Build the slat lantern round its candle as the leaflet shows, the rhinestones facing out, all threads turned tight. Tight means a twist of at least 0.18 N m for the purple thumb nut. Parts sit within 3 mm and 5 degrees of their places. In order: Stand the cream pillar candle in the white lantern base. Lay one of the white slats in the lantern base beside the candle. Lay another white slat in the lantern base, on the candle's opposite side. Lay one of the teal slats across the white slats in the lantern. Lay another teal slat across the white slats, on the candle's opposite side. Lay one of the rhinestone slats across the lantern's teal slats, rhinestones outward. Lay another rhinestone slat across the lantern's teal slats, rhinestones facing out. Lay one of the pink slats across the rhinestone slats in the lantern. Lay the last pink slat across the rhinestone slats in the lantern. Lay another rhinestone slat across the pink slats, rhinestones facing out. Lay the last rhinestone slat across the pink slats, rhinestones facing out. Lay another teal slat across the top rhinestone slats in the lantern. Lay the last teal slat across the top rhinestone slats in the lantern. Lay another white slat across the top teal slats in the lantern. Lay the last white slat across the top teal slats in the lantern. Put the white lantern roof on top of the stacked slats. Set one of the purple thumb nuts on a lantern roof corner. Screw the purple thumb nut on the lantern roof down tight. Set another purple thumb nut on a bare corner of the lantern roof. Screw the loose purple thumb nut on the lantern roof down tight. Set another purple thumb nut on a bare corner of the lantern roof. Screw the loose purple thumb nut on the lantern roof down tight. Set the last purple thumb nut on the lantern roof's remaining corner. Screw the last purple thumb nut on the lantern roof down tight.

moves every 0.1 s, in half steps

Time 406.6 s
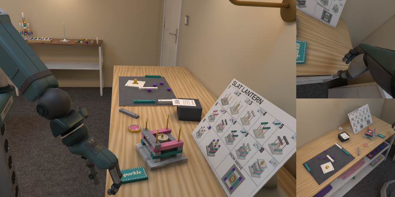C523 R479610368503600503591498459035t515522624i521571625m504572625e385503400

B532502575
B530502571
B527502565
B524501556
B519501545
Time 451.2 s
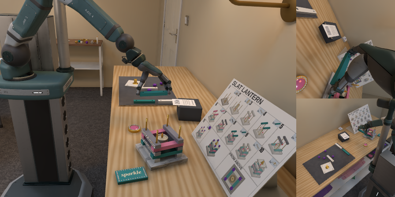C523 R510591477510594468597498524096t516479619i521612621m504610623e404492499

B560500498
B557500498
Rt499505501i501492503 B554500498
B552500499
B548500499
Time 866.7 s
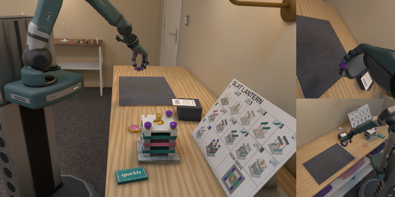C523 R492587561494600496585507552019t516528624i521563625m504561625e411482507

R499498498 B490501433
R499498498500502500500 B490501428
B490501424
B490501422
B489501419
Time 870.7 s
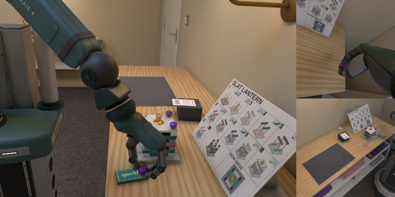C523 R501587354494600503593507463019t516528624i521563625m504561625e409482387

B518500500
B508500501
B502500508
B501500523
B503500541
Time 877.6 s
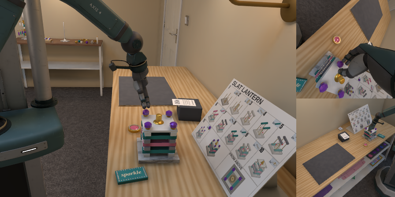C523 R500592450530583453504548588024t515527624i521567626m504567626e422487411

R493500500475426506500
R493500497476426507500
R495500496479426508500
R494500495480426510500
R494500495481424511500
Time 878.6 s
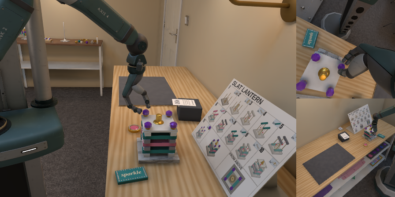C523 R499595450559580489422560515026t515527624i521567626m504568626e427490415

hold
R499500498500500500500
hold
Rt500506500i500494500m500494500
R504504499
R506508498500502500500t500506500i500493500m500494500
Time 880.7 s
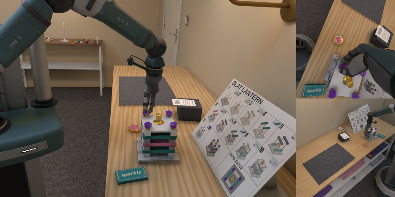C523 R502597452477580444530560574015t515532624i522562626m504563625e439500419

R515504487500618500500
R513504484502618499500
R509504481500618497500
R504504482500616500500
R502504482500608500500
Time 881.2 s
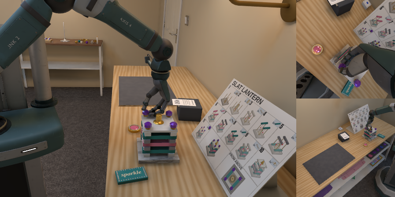C523 R504597450440580494579560508015t515531624i522561626m504563625e440499415

R498504487500568500500
R498504494500526500500
hold
hold
R499502498t501505499i499497499
R500498500500498500500t500502500i500499500m500499500
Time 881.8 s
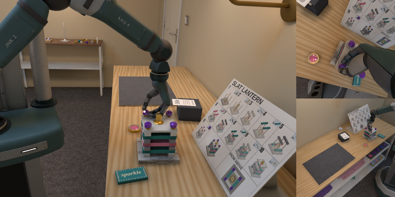C523 R504597450441580512578560484015t515531625i522561626m504562625e439498413

R503496500500492500500t500499500i500501500m500501500
R504496502500482500500t500497500i500503500m500503500
R502498506500466500500t500496500i500503500
R500498510502448499500t500497500i500504500
R498498511502440499500t500499500
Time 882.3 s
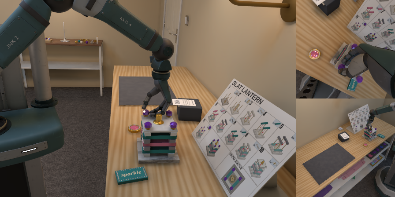C523 R505596450440580497580560504022t515528625i522564626m504565626e440499414

R497500510500440500500
R497500510500440500500t500501500
R494500509500438500500
R491500509500438500500
R491500509500438500500i499499500
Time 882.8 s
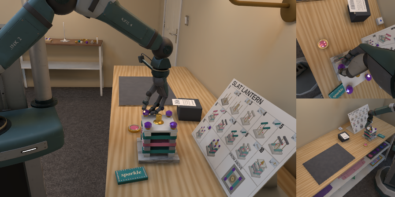C523 R504596452451580465565560547022t515528625i522566626m504566626e441500417

R493500507500438500500
R492500506500438500500
R491500504500440500500
R488500504500440500500
R488500504500438500500
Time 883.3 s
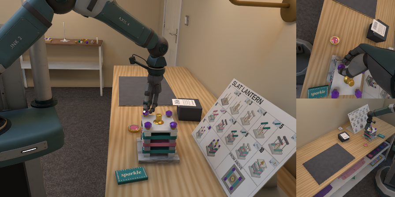C523 R503596453479580444528560575022t515528625i521565626m504566626e439500420

R488500501500438500500
R490498500500440500500
R489498498500440500500
R489500498500440500500
R489500495500442500500
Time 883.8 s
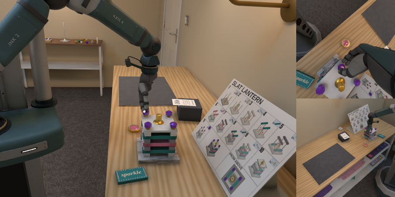C523 R501596452513580441483560578022t515528625i521565626m504566626e435497420

R489500495500442500500
R489500495498438501500
R489498491498418501500
R490500485500398500500
R489500481500390500500
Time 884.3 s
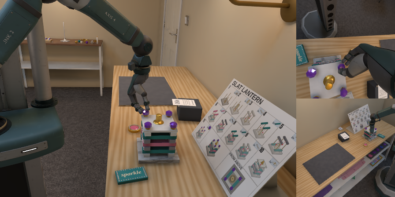C523 R500596451549580464436560548022t515528625i521565626m504566626e430493418

R493500480500388500500
R499500481500390500500
R500500483498400501500
R500500490500438500500
R500498497500478500500
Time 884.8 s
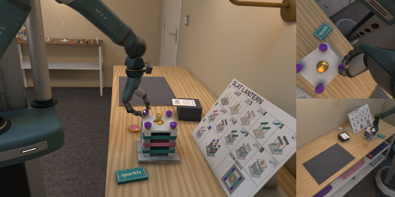C523 R499596449559580515423561481022t515528625i521565626m504566626e426489413

hold
R500500500
Rt500506500i500494500m501494500
R503504500
R507506500t500506500i500493500m500494500
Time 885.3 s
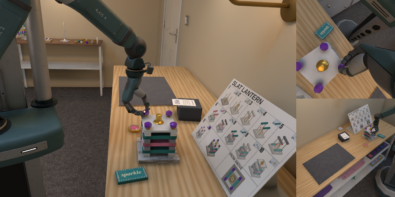C523 R499597449558580515423560479014t515532625i521561626m504562626e426489413

R507506500t500502499i500498499m500498499
R508508501t500506498i500496498m500497498
R508508501500504500500t501508497i500495498
R507506503500510500500
R506506505500522500500
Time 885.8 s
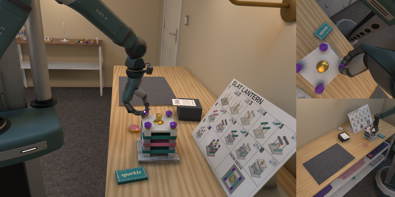C523 R500597449559580512422560483013t514532624i521560625m504562625e426489413

R506506508500540500500
R506506513500568500500
R508506514502592499500
R510506515502606499500
R515506514500610500500
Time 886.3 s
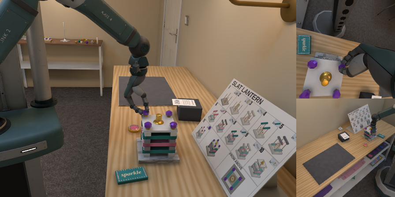C523 R499597451551580469431560541013t514533624i521560626m504562625e429492417

R518506512500612500500
R519506509502612499500
R520506503500614497500
R522506499500616500500
R521506495500620500500
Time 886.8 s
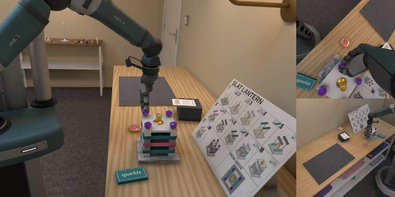C523 R502597452499580440501560580013t515533624i521560626m504562625e436498420

R519506492500616500500
R515506490500596500500
R509504489500574500500
R506504488500564500500
R505506487500564500500
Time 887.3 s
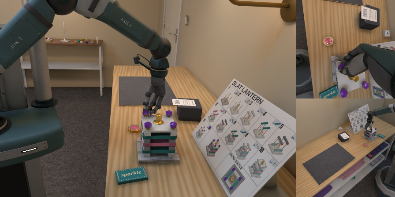C523 R504597452457580458557560556013t515533624i521560626m504562625e440500418

R506504484500584500500
R504504482500608500500
R502506479500618500500
R498504480500610500500
R495504486500570500500
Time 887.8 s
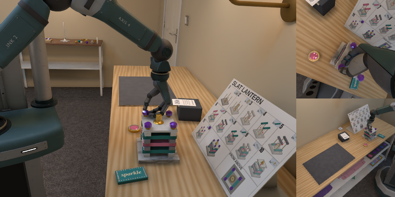C523 R505597450441580509579560488013t515533624i521560626m504562625e439498414

hold
hold
hold
R497502500t500503499i500498499m500498499
R498502501498498501500t500501500i500500501m500500501
R500498503498492501500t500498500i500502500m500502500
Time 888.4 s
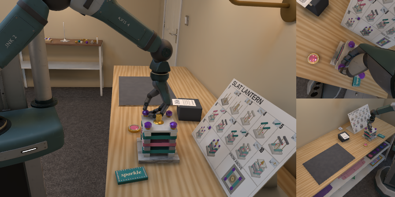C523 R505597450441580511579560485014t515532624i521561626m504562626e439498413

R502496503500484500500t500496500i500504500m500504500
R501498504500466500500
R499500508500448500500t500498500i500504500m500502500
R498500511500440500500
R498500511500440500500
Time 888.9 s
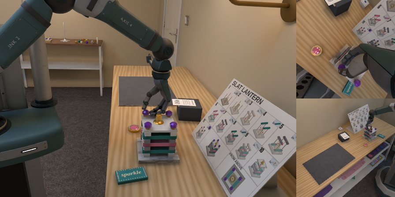C523 R505597451441580486578560518021t515529624i521565626m504565625e440499415

R495498511500440500500
R494500509500438500500
R493500507500438500500
R493500507500438500500t500499500
R491500509500438500500
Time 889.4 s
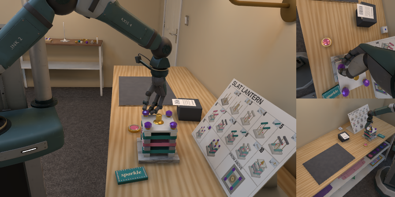C523 R504597452459580456555560558022t515529624i521566626m504565625e440500418

R490500507500440500500
R491500504500440500500
R490500503500438500500
R490500503500438500500
R488500501500438500500
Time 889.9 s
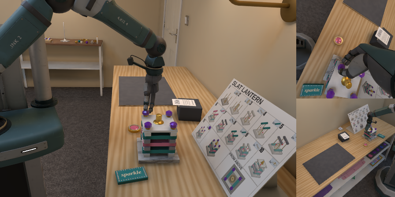C523 R502597453489580441515560579022t515528624i521566626m504565625e438499420

R488498501500440500500
R487498499500440500500
R489500498500440500500
R489500495500440500500
R491500494500442500500
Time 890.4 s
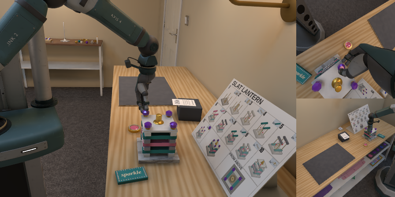C523 R501597452523580444470560574022t515528624i521566626m504565625e434496420

R491500494498438501500
R489500491498418501500
R488500486500398500500
R490498483500390500500
R493498480500390500500
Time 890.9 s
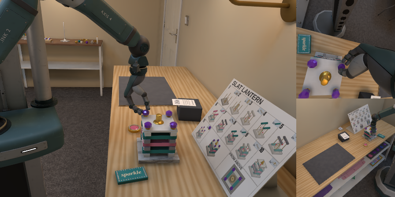C523 R499596450557580481425560526022t515528624i521566626m504565625e429492417

R498500480500392500500
R500500483498400501500
R500500490498436501500
hold
hold
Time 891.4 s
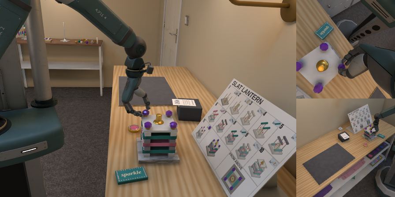C523 R499597449558580516423560479022t515528624i521566626m504565625e426489413

R500500500500500500500
R500500500
Rt500504500i500494499m500495500
R503504500
R507506500500502500500t500504500i500494500m500495500
R507506500t500501500i500498500m500495500
Rt501502500m500499500
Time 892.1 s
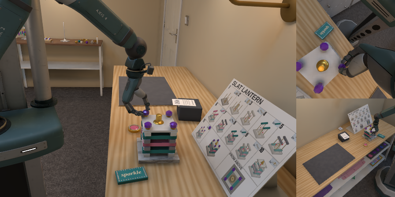C523 R500597449558580515423560479015t515531624i521560626m504561626e427489413

R506506501500504500500t501505499i499497499m500498499
R507504503502508499500
R505504504502522499500
R505504507500540500500
R505504511500568500500
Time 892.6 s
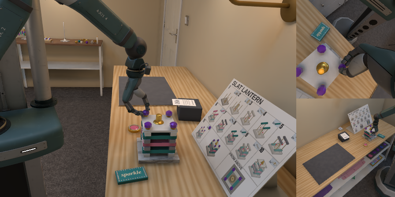C523 R500597449560580506420560492014t514531624i521560625m503562625e427490414

R508504514500592500500
R510506515500606500500
R512506514500610500500
R515504511502612499500
R517504507502614499500
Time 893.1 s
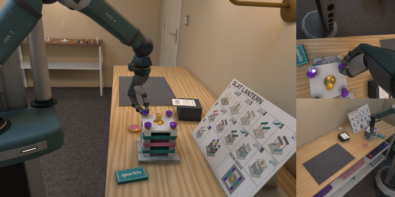C523 R500597451540580455447560560014t514532624i521560625m503562626e432495419

R518504504500614500500
R520504500500616500500
R520504498500618500500
R520504493500616500500
R515504490502596499500
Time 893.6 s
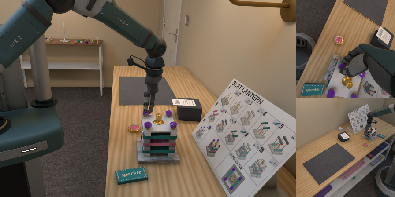C523 R502597452479580443527561575014t515532624i521561625m503562626e439500420

R510504490502574499500
R506504491500562500500
R505504489500564500500
R507504485500586500500
R506504481500608500500
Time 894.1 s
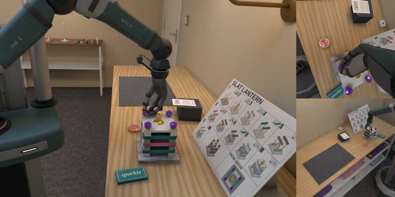C523 R504597451448580469569560541014t515532624i521560625m503562626e441500417

R503504480500616500500
R499504481500610500500
R496504488500570500500
R497504495500528500500
hold
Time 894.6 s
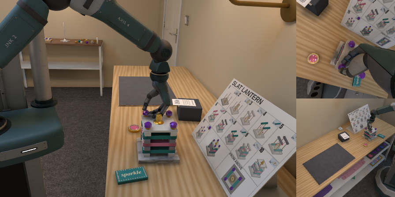C523 R504597450441580512578560484014t515531624i521560625m503561625e439497413

hold
R497502500500498500500t501503499i500498499
R499502498500496500500t500501500i500499500m500499500
R500500500500492500500t500499500i500501500m500501500
R501498502500484500500t500497500i500503500m500504500
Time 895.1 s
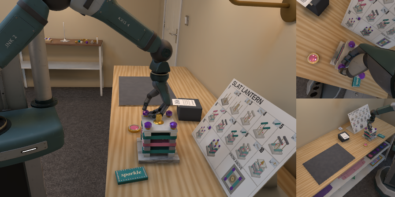C523 R505597450441580511579560486015t515531624i521560625m503561625e439498413

R501498504500466500500t500497500i500503500
R500498507500448500500
R498498511500440500500t500499500i500503500m500502500
R498500511500440500500
R495500511500440500500
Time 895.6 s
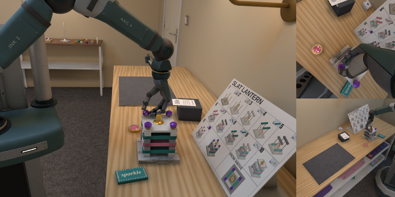C523 R505597451442580483577560522022t514528624i521565625m503566625e441500416

R494500509500438500500t501500500
R493500507500438500500m501500500
R493500507500438500500
R491500509500438500500
R490500507500440500500
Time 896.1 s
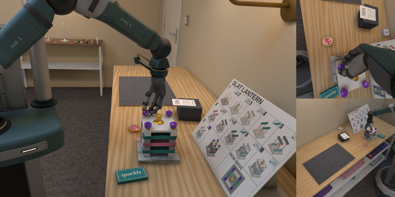C523 R503597452461580454552560561022t515528624i521565625m504566625e440500418

R491498504500440500500
R490498503500438500500
R490500503500438500500
R488500501500440500500
R488500501500440500500
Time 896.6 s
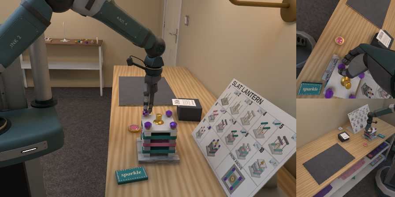C523 R502597452493580441511560579022t515528624i521565625m504566625e437499420

R487500499498440501500
R489500498498440501500
R490500497500440500500
R491498494500442500500
R490500493500438500500
